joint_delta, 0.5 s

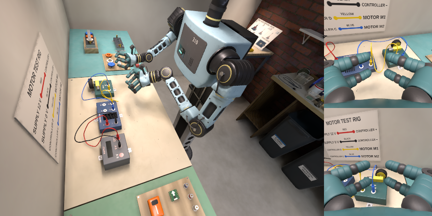R joints -53 47 3 126 63 28 65, 406 -293 189, 98 19 4, 19 -98 -7, 24, tips 19 -20 109, 19 20 109, -19 20 109, -19 -20 109. L joints 4 11 -70 121 134 70 -32, 381 -84 191, 88 -29 -37, -29 -96 7, 24, tips 19 20 109, 19 -20 109, -19 -20 110, -19 20 109. Torso joints 766. Base. Camera 503 524 703, -36 -57 -74, -92 35 18

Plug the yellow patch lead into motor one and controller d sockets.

R464536530508483525530501t500500500i500500500m500500501r500501501 L490456483506475575461501t500501500i500500500m500499500r500500500 B500500500
